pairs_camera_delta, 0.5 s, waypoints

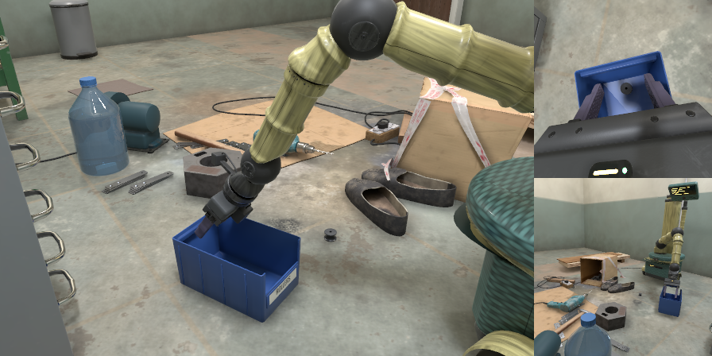R -120 100 994, -49 57 67, 56 -38 73, 68. Camera 675, -2 -89 -46

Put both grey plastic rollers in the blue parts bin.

position x=+99 y=-56 z=+22 rotation rx=-7.8 ry=+5.2 rz=-10.1
